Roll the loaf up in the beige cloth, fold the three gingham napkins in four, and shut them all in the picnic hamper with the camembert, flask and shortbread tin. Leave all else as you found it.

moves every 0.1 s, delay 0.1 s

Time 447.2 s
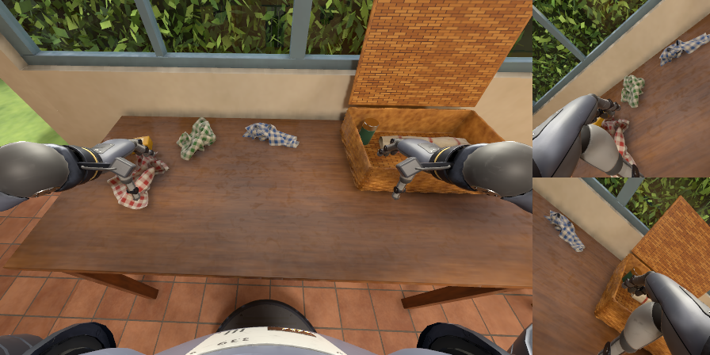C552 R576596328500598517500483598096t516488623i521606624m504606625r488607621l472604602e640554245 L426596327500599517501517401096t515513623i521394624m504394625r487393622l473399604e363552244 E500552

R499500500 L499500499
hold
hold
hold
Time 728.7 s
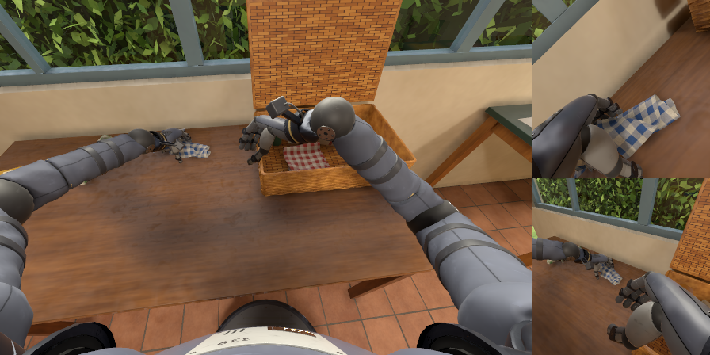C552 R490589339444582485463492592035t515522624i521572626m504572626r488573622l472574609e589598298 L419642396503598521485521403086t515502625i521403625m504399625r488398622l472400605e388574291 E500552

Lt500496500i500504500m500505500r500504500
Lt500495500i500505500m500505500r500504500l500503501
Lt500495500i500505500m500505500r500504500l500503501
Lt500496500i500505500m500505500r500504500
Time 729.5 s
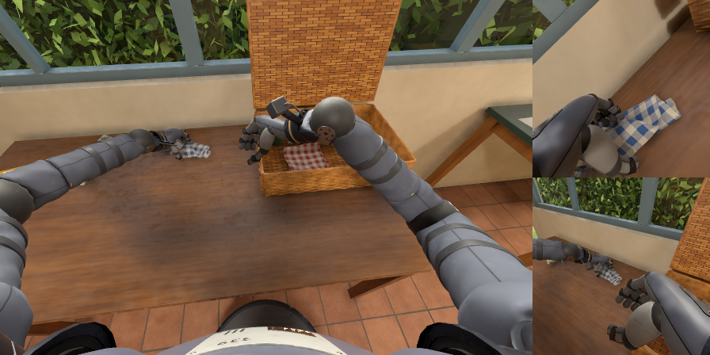C552 R490589339444582485463492592035t515522624i521572626m504572626r488573622l472574609e589598298 L419642396503598521485521403063t515491625i521416625m504412625r488409622l473413609e388574291 E500552

Li500505500m500505500r500504500l500504500
Lt500496500i500505500m500505500r500505500l500505500
Lt500496500i500505500m500505500r500505500
Li500505500m500505500r500505500l500504500
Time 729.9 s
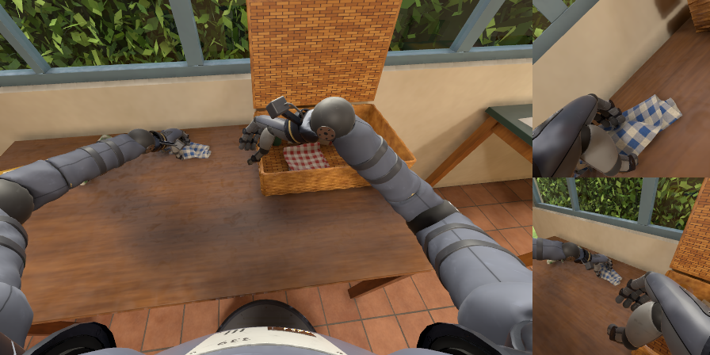C552 R490589339444582485463492592035t515522624i521572626m504572626r488573622l472574609e589598298 L419642396503598521485521403052t515487625i521422625m504418625r488414622l472421609e388574291 E500552

Lt500496500i500505500m500505500r500505500l500504500
Lt500496500i500505500m500505500r500505500l500505500
Lt500496500i500505500m500505500r500505500l500504500
Lt500496500i500505500m500505500r500505500l500505500
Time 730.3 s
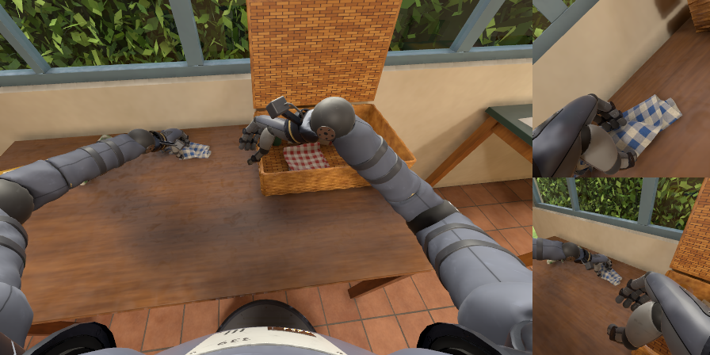C552 R490589339444582485463492592035t515522624i521572626m504572626r488573622l472574609e589598298 L419642396503598521485521403041t515483625i521429625m504425625r488421622l472426609e388574291 E500552

Lt500496500i500505500m500505500r500505500l500505500
Lt500495500i500505500m500505500r500505500l500505500
Lt500495500i500505500m500505500r500505500l500505500
Lt499495500i500505500m500505500r500506500l500505500
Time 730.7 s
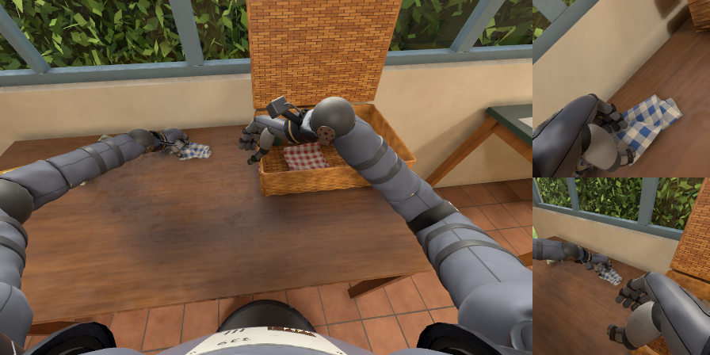C552 R490589339444582485463492592035t515522624i521572626m504572626r488573622l472574609e589598298 L419642396503598521485521403030t516478625i521435626m504431625r488427622l472432609e388574291 E500552

Lt499495500i500506500m500505500r500506500l500506500
Lt500495500i500506500m500505500r500506500l500506500
Lt500495500i500506500m500505500r500506500l500506500
Lt500495500i500506500m500505500r500506500l500506500
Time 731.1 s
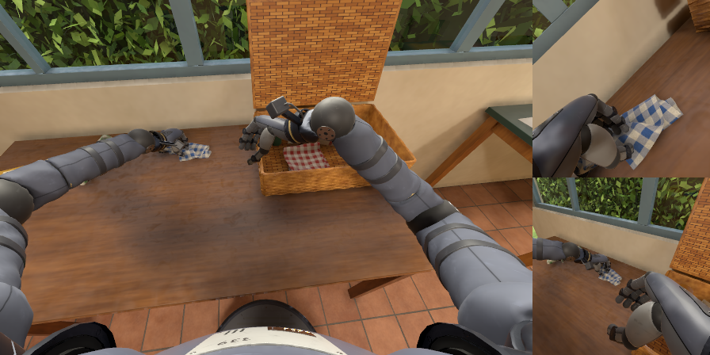C552 R490589339444582485463492592035t515522624i521572626m504572626r488573622l472574609e589598298 L419642396503598521485521403019t515472625i521441626m504437625r488434622l472438609e388574291 E500552

Lt500495500i500506500m500505500r500506500l500506500
Lt500494500i500506500m500505500r500506500l501506500
Lt500494500i500507499m500505500r500506500l501506500
Lt500494500m500506500r500506499l500505500
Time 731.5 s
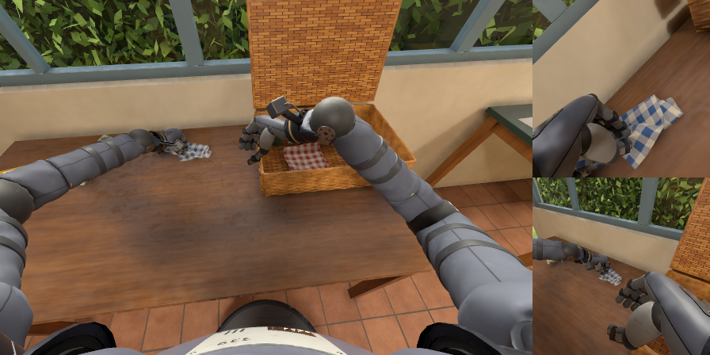C552 R490589339444582485463492592035t515522624i521572626m504572626r488573622l472574609e589598298 L419642396503598521485521403004t515465625i521449626m504444626r488442622l472447610e388574291 E500552

Lt500494500m500506500r500506499
Lt500492499m500506499r500506500
Li500501500m500502499r500506500
Lt501488496i499506498m500503498
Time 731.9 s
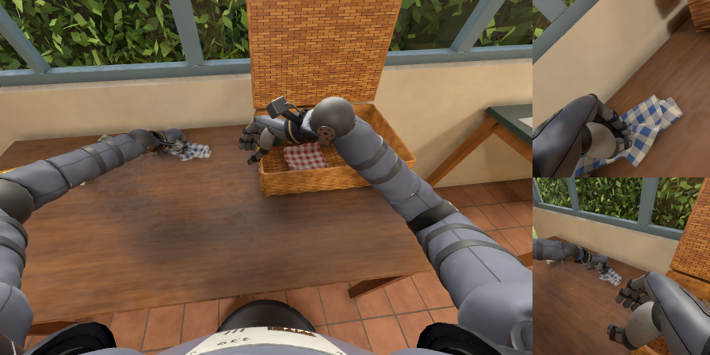C552 R490589339444582485463492592035t515522624i521572626m504572626r488573622l472574609e589598298 L419642396503598521485521403000t515463626i521449626m504449626r488449622l472451610e388574291 E500552

Lt501482493i499511496m500505497r500503500
Lt502478492i499513495m500506497
hold
Lt502479492
Lt502478492i497513495
Lm501506497
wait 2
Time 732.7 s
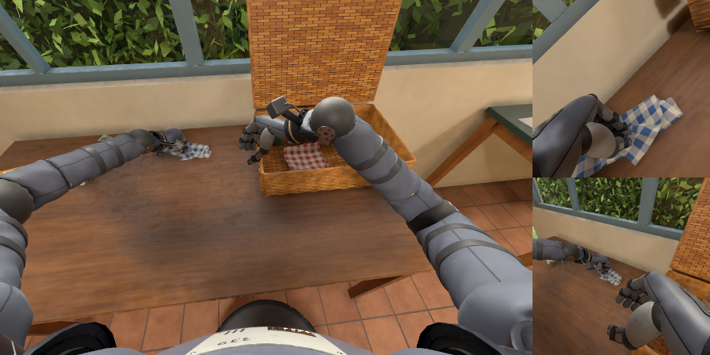C552 R490589339444582485463492592035t515522624i521572626m504572626r488573622l472574609e589598298 L419642396503598521485521403000t515461625i522449626m503449626r488453622l472451610e388574291 E500552

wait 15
L500498499
L500496498
L500489497499500499500
L501483496499501497500
L501478494499502497500
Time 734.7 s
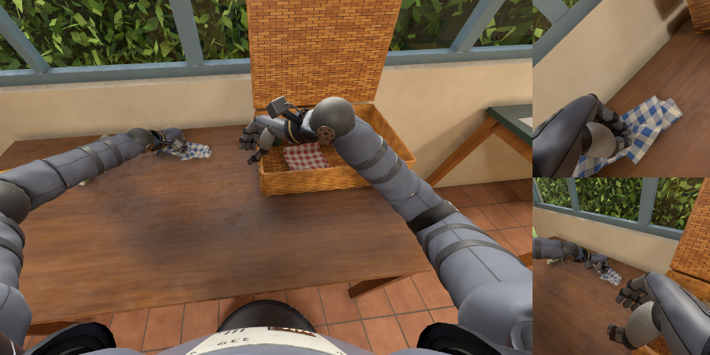C552 R490589339444582485463492592035t515522624i521572626m504572626r488573622l472574609e589598298 L419640395504598520486521403000t515461625i522448626m504449626r488453622l472451610e387573290 E500552

L501477493499502497500
L500476494500502496500
L501477494500502496500
L501476494499502496500e492487494
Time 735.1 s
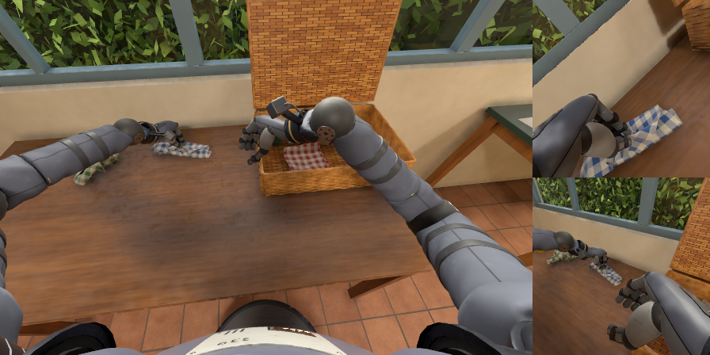C552 R490589339444582485463492592035t515522624i521572626m504572626r488573622l472574609e588598298 L420631392509598520484521404000t515461625i522448626m504449626r488453622l472451610e383568287 E500552

L501476493499501497500e492487493
L501476493499501497500e493489494
L502477492499502496500
L504478489498503495500
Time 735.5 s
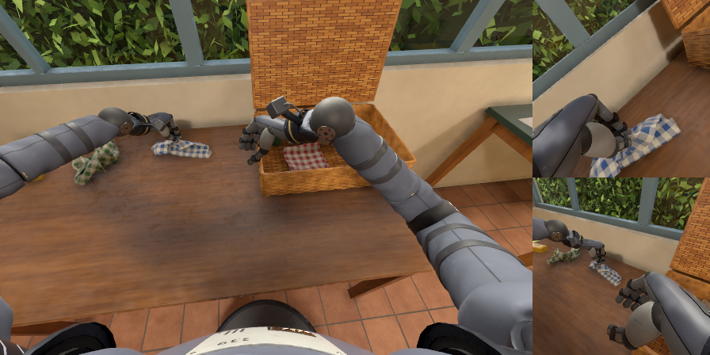C552 R490589339444582485463492592035t515522624i521572626m504572626r488573622l472574609e589598298 L420622390514597519483521404000t515461625i522448626m504449626r488453622l472451610e379563284 E500552

L506478485498503494500
L508478482498503494500
L508478481498503494500
L509478480498503493500
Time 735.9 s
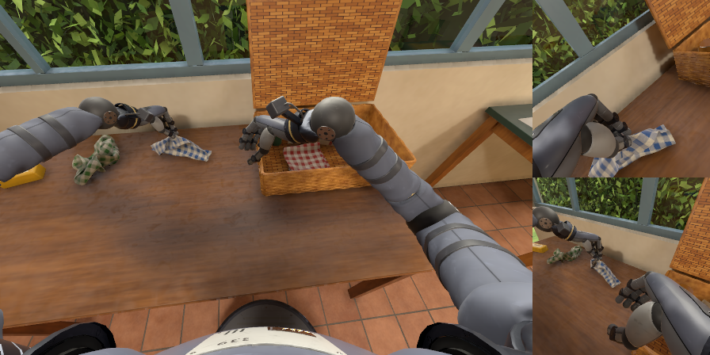C552 R490589339444582485463492592035t515522624i521572626m504572626r488573622l472574609e589598298 L423611383523596516481520404000t515461625i522448626m504449626r488453622l472451610e376560280 E500552

L509479480498503493500
L509479480497503494500
L509478480497503493500
L509479480498503493500
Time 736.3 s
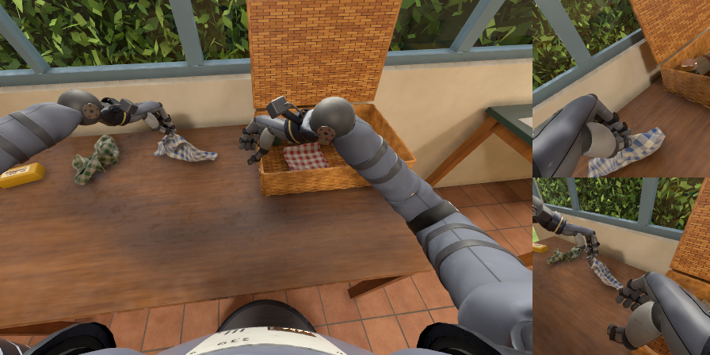C552 R490589339444582485463492592035t515522624i521572626m504572626r488573622l472574609e589598298 L427602375532594512479519404000t515461625i522448626m504449626r488453622l472451610e372558274 E500552

L509480480498503493500
L509479480497503494500
L509479480497504494500
L509479481498504493500
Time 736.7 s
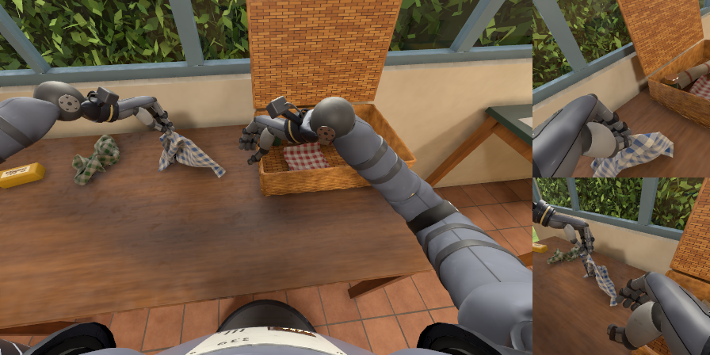C552 R490589339444582485463492592035t515522624i521572626m504572626r488573622l472574609e589598298 L432592366542591507476518405000t515461625i522448626m504449626r488453622l472451610e369556268 E500552

L509479481498503493500
L509479480498503493500
L509479480497503493500
L509479480497503494500
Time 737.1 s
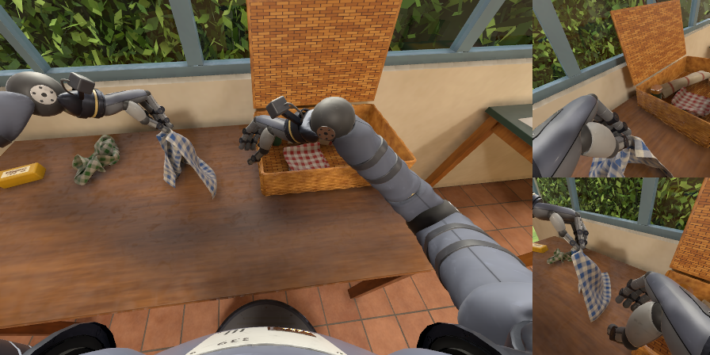C552 R490589339444582485463492592035t515522624i521572626m504572626r488573622l472574609e589598298 L436583357551586502474518405000t515461625i522448626m504449626r488453622l472451610e367555263 E500552

L509479480498503494500
L509479480498503493500
L509480481498503493500
L509481482498503494500
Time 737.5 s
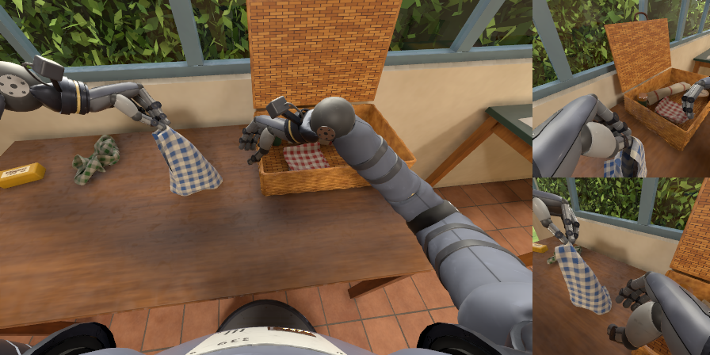C552 R490589339444582485463492592035t515522624i521572626m504572626r488573622l472574609e588598298 L440574348559581497471517406000t515461625i522448626m504449626r488453622l472451610e366554258 E500552

L507483484498503495500
L505488489498502496500
L503494494
hold
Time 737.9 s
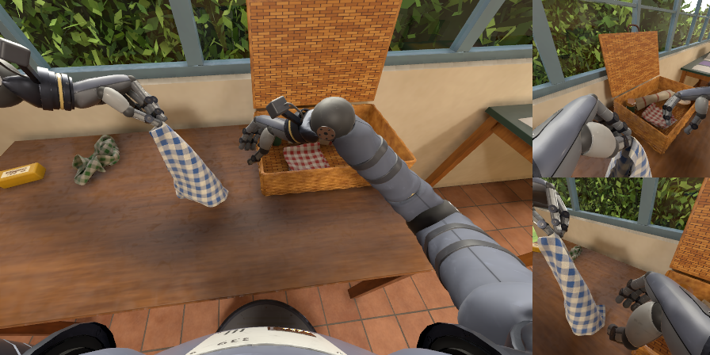C552 R490589339444582485463492592035t515522624i521572626m504572626r488573622l472574609e588598298 L443567342564576493469517406000t515461625i522449626m504449626r488453622l472451610e365553255 E500552

hold
hold
hold
hold
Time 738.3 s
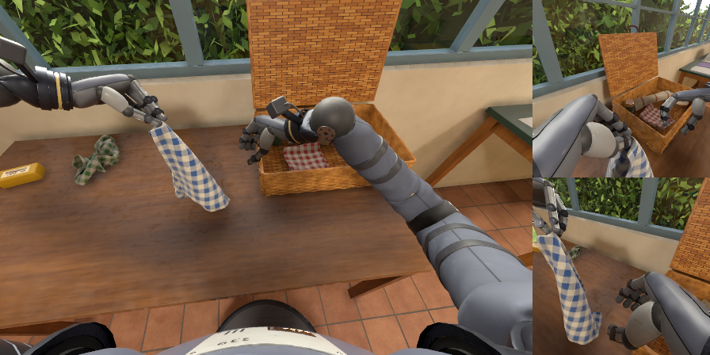C552 R490589339444582485463492592035t515522624i521572626m504572626r488573622l472574609e589598298 L443566341565576492469517406000t515461625i522449626m504449626r488453622l472451610e365553255 E500552

hold
R500498500 L500498500e499496499
R500494500 L500493500e499491499
R500488499e501487501 L500487499e500486500
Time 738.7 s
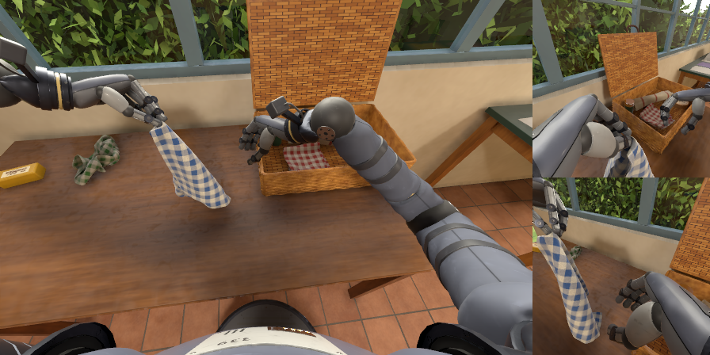C552 R490589339444582485463492592035t515522624i521572626m504572626r488573622l472574609e589598298 L443567341565576492469517406000t515461625i522449626m504449626r488453622l472451610e365553255 E500552

R500482499e501482501 L500482499e500482500
R501476500e500478501 L500477500e500478501
R500472500e499475502 L500473500e500476501
R500474500e499476502 L501473500e500477501
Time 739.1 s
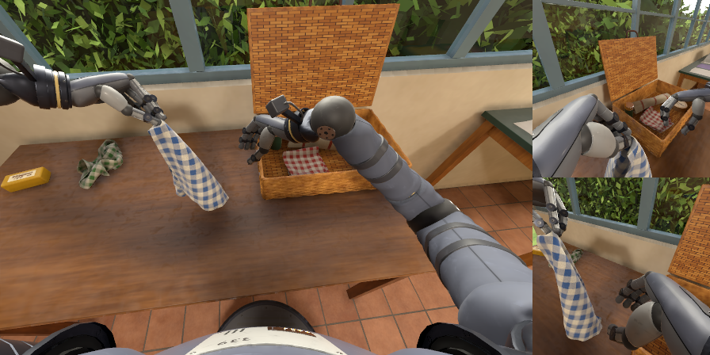C552 R490588339444582485463491592035t515522624i521572626m504572626r488573622l472574609e589597298 L443566341565576492469517406000t515461625i522449626m504449626r488453622l472451610e365552255 E500552

R500477500e500478501 L501476500e500478501
R500479500e500479500 L500479500e500480500
R500479500e500479500 L500480500e500479500
R500479499e500479500 L500480499e500479500
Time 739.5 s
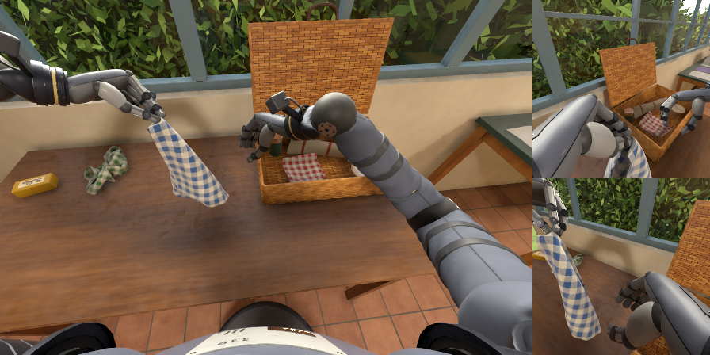C552 R490587339444582485463492592035t515522624i521572626m504572626r488573622l472574609e588596299 L443564341565576493469517406000t515461625i522449626m504449626r488453622l472451610e365552255 E500552

R500479499e500479500 L500478499e500479500
R501479500e500479500 L500479500e500479500
R501480500e500480500 L500479500e500479500
R500481500e500481500 L500481500e500481500
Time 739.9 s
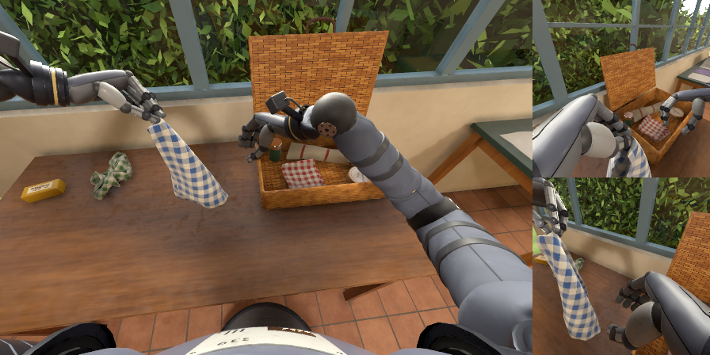C552 R490587338444582485463492592035t515522624i521572626m504572626r488573622l472574609e588595299 L443564341565576492469517406000t515461625i522449626m504449626r488453622l472451610e365550255 E500552

R500482500e500481499 L500482500e500481500
R500481500e500480499 L500481500e500480500
R500479500e500479500 L500478499e500479500
R500480500e500480500 L501480499e500479500
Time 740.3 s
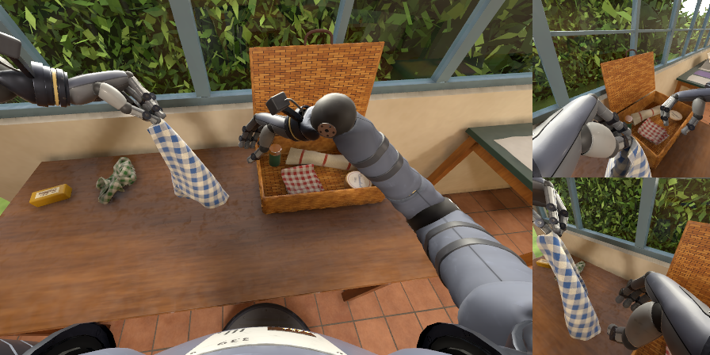C552 R490588339444582485463492592035t515522624i521572626m504572626r488573622l472574609e588596298 L443565341565576492469517406000t515461625i522449626m504449626r488453622l472451610e365552255 E500552

R500484499e501482498 L501485500e500480499
R500491499e501488497 L500491500e500486499
hold
hold
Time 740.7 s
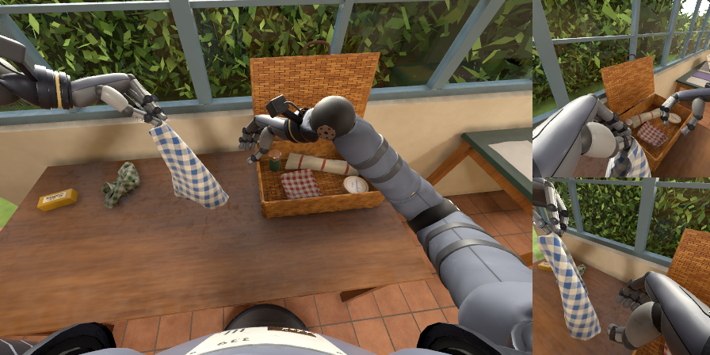C552 R490589338444582485463492592035t515522624i521572626m504572626r488573622l472574609e589597298 L443566341565576492469517406000t515461625i522449626m504449626r488453622l472451610e365552255 E500552

hold
hold
hold
hold
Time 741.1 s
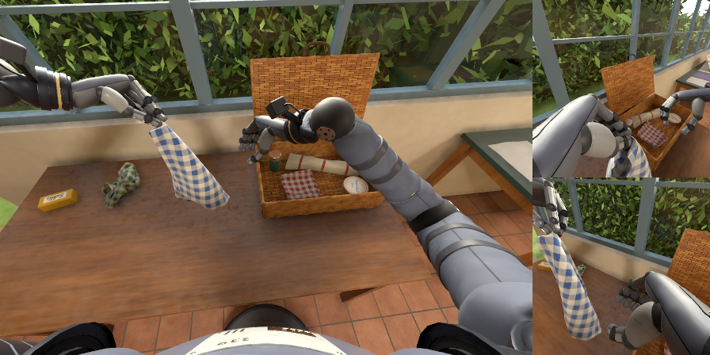C552 R490589338444582485463492592035t515522624i521572626m504572626r488573622l472574609e589597298 L443566341565576492469517406000t515461625i522449626m504449626r488453622l472451610e365552255 E500552

hold
hold
hold
hold
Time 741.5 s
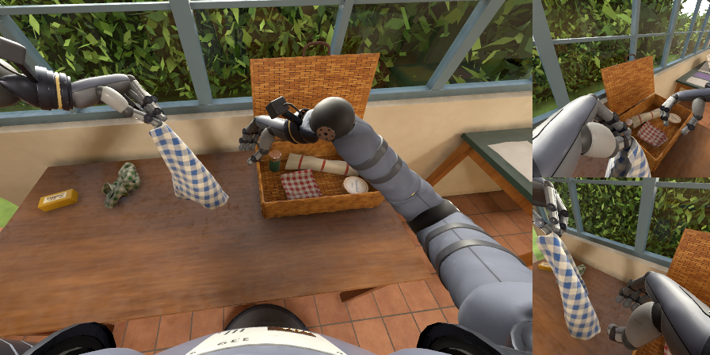C552 R490589338444582485463492592035t515522624i521572626m504572626r488573622l472574609e589597298 L443566341565576492469517406000t515461625i522449626m504449626r488453622l472451610e365552255 E500552

hold
hold
hold
hold
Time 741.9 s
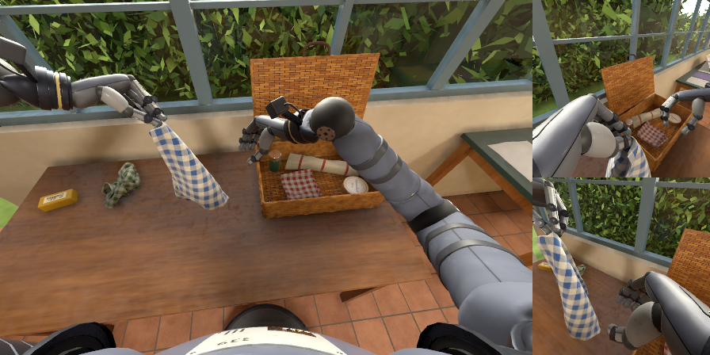C552 R490589338444582485463492592035t515522624i521572626m504572626r488573622l472574609e589597298 L443566341565576492469517406000t515461625i522449626m504449626r488453622l472451610e365552255 E500552

hold
hold
hold
R500502500500501501500t500499500i500501500l500501500
R500506500499501502500 L499498499
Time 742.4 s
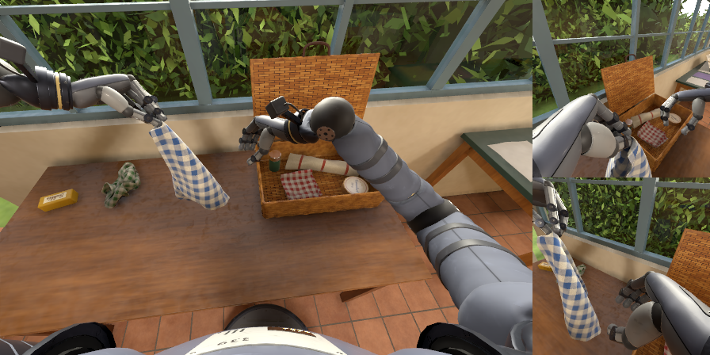C552 R490589338444582485463491592035t515522624i521572626m504572626r488573622l472574609e589597298 L443566341565576492469517406000t515461625i522449626m504449626r488453622l472451610e365552255 E500552

R499514498498501505500 L497496497
R497523497497502509500 L496495495
R496529496496503511500 L496494494
R496531496496504512500 L495493494
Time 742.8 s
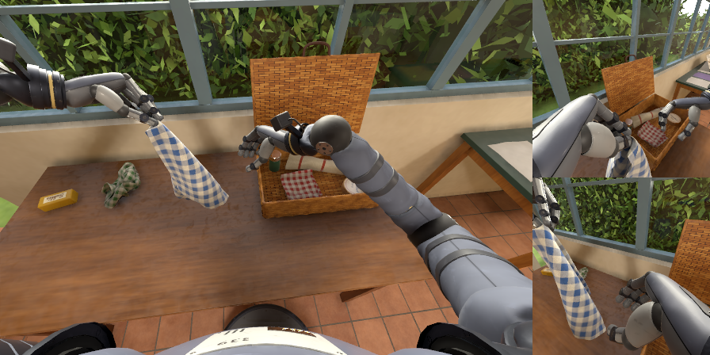C552 R488596338436575484466491594036t515521624i521572626m504572626r488573622l472575609e590603292 L442565340565576492469517406000t515461625i522449626m504449626r488453622l472451610e365552253 E500552

R496532496496504513500 L494493494500501500500
R496532497495504513500 L494493494
R495532497495504512500 L494493494
R495533496496504512500 L494493494
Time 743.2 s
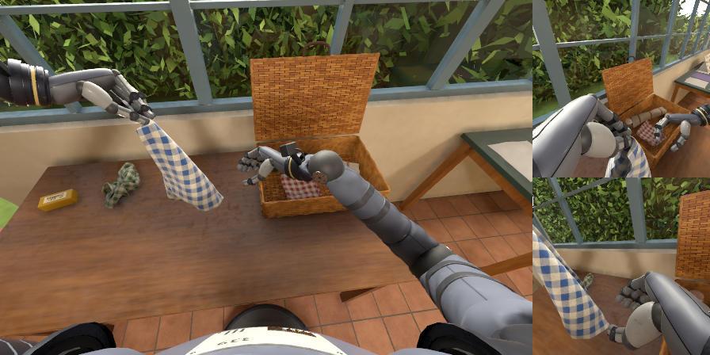C552 R486609336423561483473493596036t515521624i521572626m504572626r488573622l472575609e591614279 L440562337565576492469517407000t515461625i522449626m504449626r488453622l472451610e364551251 E500552

R495533495496504513500 L494493494
R495532496496504513500 L494493494
R495532496495504512500 L495493494
R495533496495503512500 L495493494
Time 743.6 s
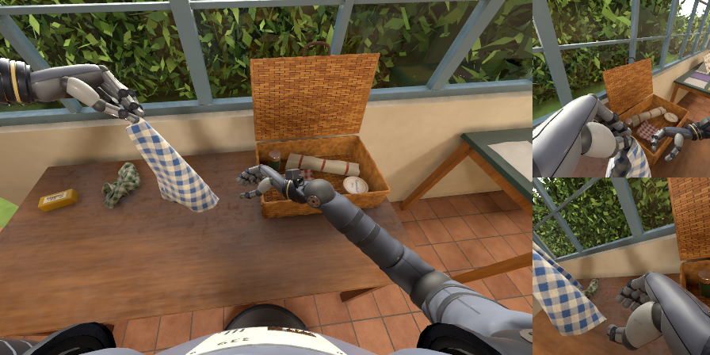C552 R483623335412544485480494598036t515521624i521572626m504572626r488573622l472575609e590621267 L437559335565576492469517407000t515461625i522449626m504449626r488453622l472451610e364551248 E500552

R495533496496503513500 L494493494
R495532496496504513500 L494494494
R495527496496504511500 L496494495500500499500
R496523498496503508500e493505494 L497495496
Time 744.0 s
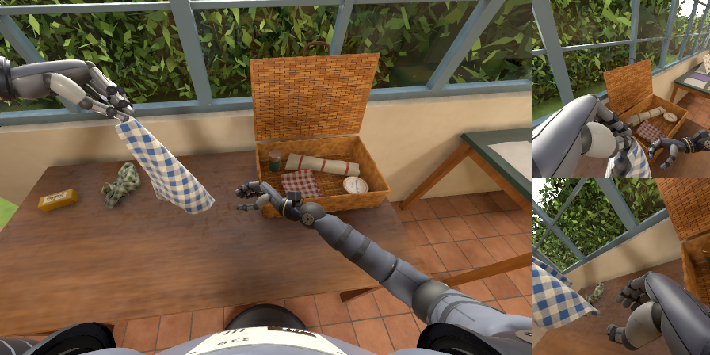C552 R481636333404526487486498599036t515521624i521572626m504572626r488573622l472575609e590623262 L435556332565576492469517407000t515461625i522449626m504449626r488453622l472451610e363550245 E500552

R499519499497502506500e479516477 L497496497
R499513498499501505500e479516476 L497497498
R499506498500501502500e488508487
Re496502496
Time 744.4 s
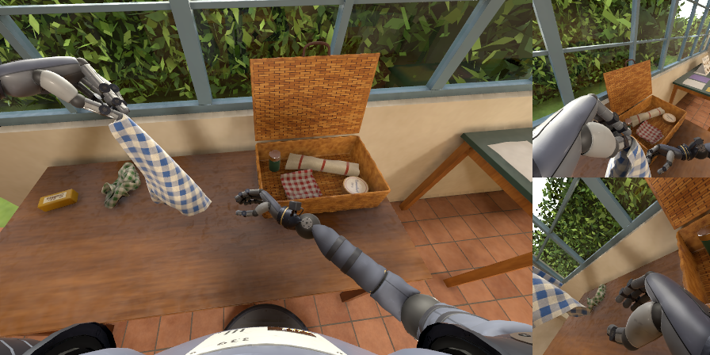C552 R480642333402517489488500599036t515521624i521572626m504572626r488573622l472575609e584627256 L433555331566575492469517407000t515461625i522449626m504449626r488453622l472451610e363550244 E500552

hold
hold
hold
hold
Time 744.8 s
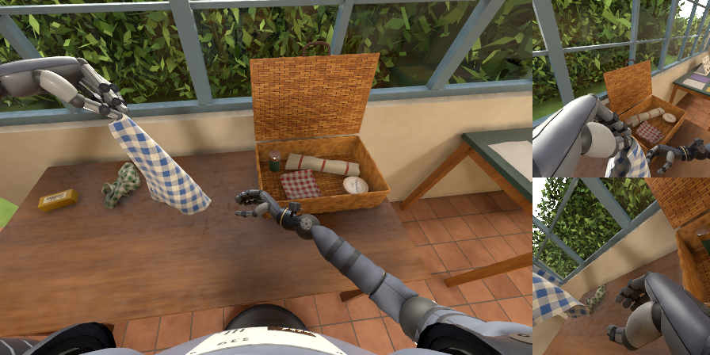C552 R480643332402518489489500599036t515521624i521572626m504572626r488573622l472575609e583628255 L433555331565575492469517407000t515461625i522449626m504449626r488453622l472451610e363550243 E500552

hold
hold
hold
hold
